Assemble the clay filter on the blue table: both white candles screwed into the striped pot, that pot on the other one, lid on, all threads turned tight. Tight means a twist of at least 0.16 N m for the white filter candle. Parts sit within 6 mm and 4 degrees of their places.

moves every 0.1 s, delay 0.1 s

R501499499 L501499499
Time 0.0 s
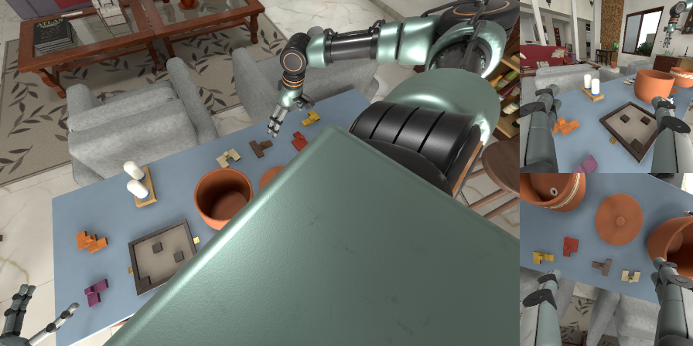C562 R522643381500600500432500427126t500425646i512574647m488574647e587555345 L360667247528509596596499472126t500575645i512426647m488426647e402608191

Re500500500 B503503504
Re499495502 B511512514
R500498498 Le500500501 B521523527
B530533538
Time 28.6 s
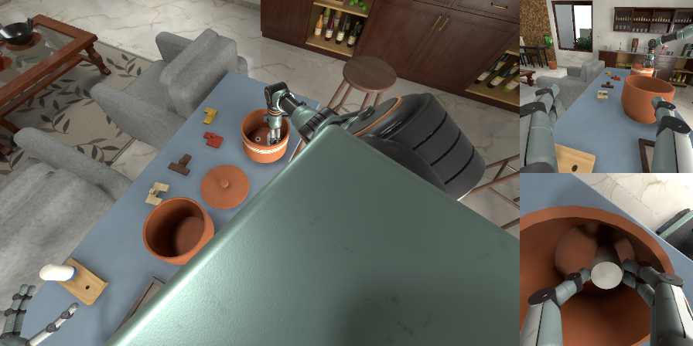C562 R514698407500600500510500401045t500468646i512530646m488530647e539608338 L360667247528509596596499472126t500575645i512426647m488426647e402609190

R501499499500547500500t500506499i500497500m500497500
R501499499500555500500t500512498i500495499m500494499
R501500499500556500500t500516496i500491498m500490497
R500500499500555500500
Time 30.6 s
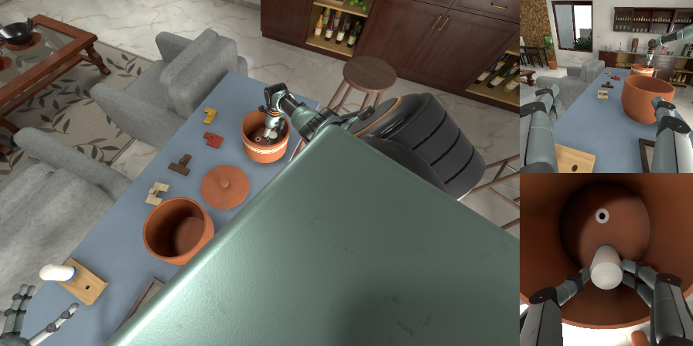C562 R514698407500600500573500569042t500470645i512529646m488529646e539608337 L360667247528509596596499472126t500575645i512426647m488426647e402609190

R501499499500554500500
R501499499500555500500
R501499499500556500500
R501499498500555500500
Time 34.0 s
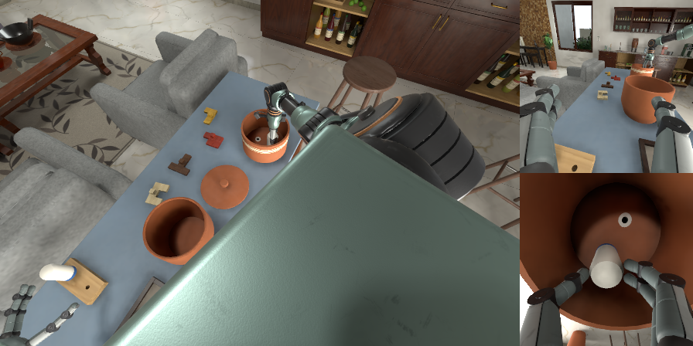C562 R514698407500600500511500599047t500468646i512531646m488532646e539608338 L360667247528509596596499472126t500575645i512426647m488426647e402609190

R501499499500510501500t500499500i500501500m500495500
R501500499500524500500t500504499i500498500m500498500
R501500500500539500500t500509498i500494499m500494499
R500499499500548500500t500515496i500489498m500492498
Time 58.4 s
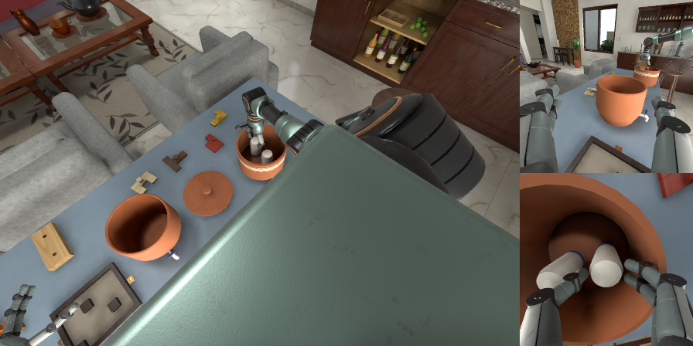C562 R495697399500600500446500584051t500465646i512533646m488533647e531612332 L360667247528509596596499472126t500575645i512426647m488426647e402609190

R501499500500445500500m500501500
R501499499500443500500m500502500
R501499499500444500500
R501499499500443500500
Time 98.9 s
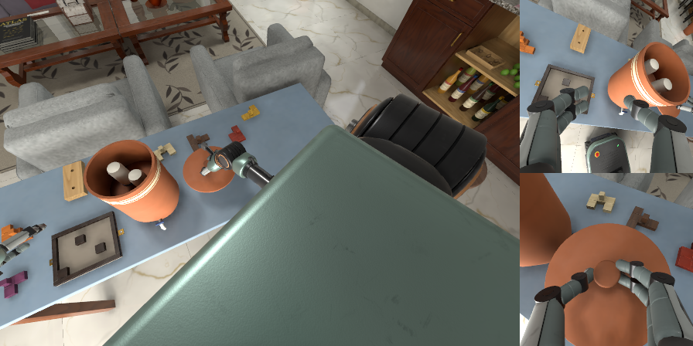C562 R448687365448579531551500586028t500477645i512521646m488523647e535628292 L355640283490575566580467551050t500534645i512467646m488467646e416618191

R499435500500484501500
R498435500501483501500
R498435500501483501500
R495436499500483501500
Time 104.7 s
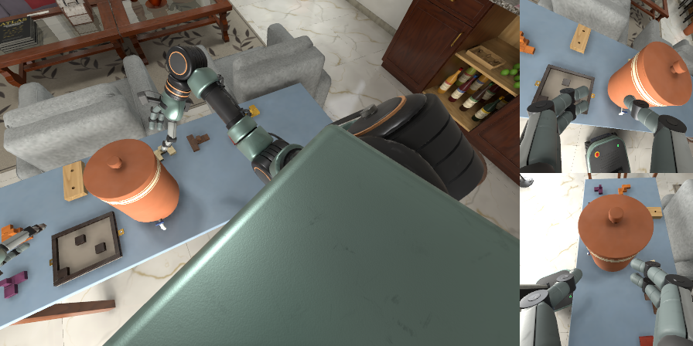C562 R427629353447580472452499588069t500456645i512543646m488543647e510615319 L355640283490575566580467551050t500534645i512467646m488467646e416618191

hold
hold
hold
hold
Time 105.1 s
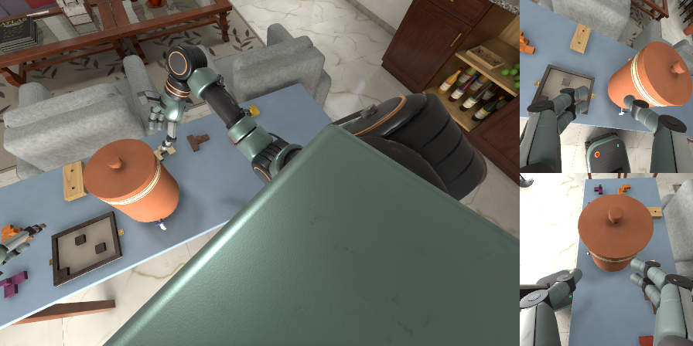C562 R427629353447580472452500588069t500456645i512543646m488543647e510615319 L355640283490575566580467551050t500534645i512467646m488467646e416618191

hold
hold
hold
hold
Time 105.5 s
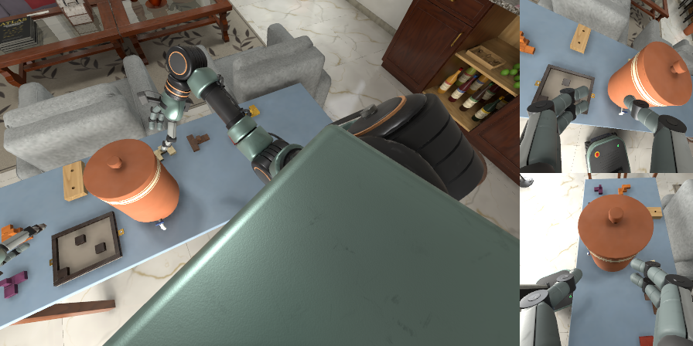C562 R427629353447580472452499588069t500456645i512543646m488543647e510615319 L355640283490575566580467551050t500534645i512467646m488467646e416618191

done
